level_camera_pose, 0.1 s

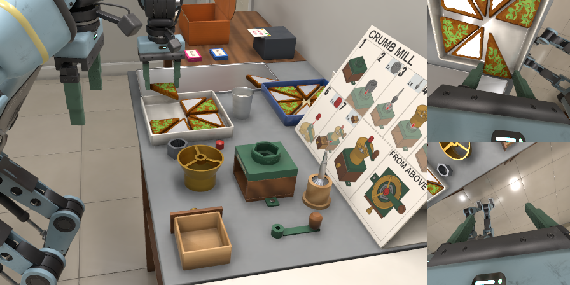R -192 345 656, 0 100 0, -1 0 -100, 110. L -114 508 1064, 0 100 0, -97 0 -25, 63. Base. Camera 580, 2 54 84, 100 -4 0
R452586414500600500499500400110 L472627516500600500403500475063 B500500500

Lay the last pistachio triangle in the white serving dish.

L472630516500600500403500475061
